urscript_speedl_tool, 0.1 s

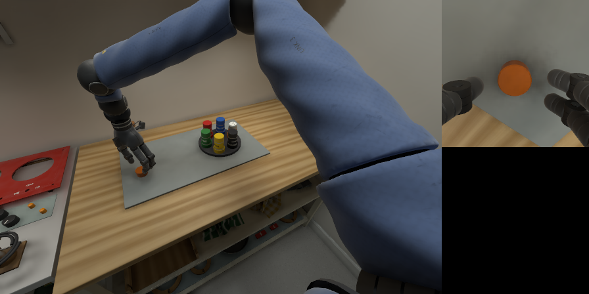R -334 504 501, 0 100 -1, 89 -1 -46, 70, tips 0 -47 176, 15 45 178, -15 45 178. Base. Camera 1434, 0 64 77, 100 0 0

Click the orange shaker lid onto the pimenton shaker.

speedl(in_tool([0.000, -0.004, 0.003, 0.00, 0.00, 0.00]), a=5)
rq_move(138)
set_thumb([0.000, 0.000, 0.000])
set_index([0.000, 0.000, 0.000])
set_middle([0.000, 0.000, 0.000])
set_base([0.000, 0.000, 0.00])
